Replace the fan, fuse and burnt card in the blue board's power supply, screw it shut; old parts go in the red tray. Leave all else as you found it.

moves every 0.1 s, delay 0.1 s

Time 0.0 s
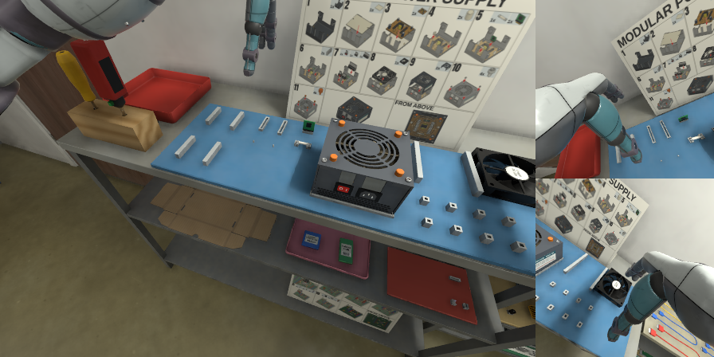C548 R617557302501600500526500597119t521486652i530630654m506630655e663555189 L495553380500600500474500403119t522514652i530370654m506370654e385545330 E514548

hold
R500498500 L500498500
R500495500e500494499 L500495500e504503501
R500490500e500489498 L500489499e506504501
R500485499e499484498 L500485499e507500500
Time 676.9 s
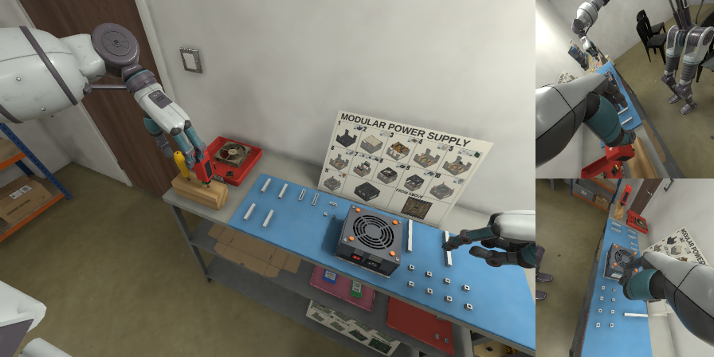C546 R617621301506600494430509571000t544596617i540636650m507550580e662552181 L443603364500600498412501548056t522480653i530403655m506404654e344550304 E520546

hold
hold
hold
hold
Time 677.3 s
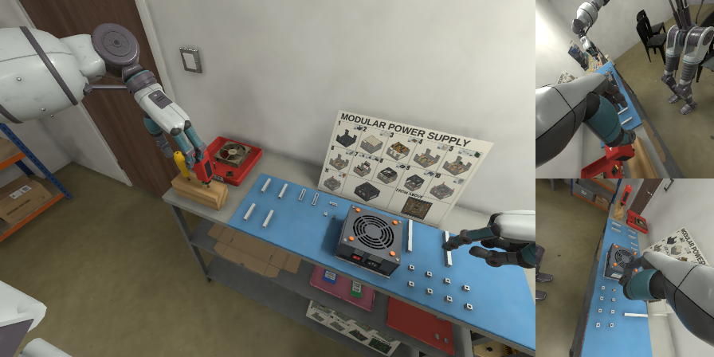C546 R617621301506600494430509571000t544596617i540636650m507550580e663552181 L443603364500600498412501548056t522480653i530403655m506404654e344550304 E520546

hold
hold
hold
hold
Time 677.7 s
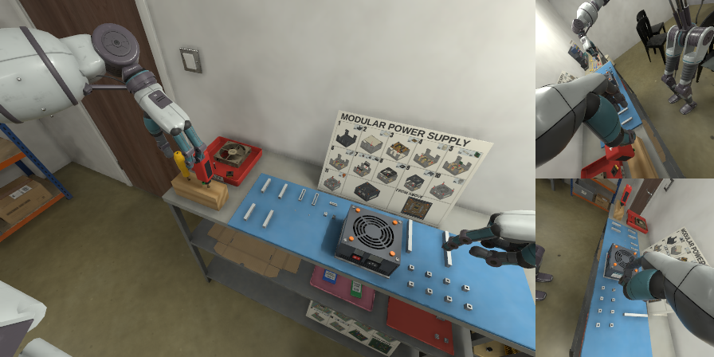C546 R617621301506600494430509571000t544596617i540636650m507550580e662552181 L443603364500600498412501548056t522480653i530403655m506404654e344550304 E520546

done
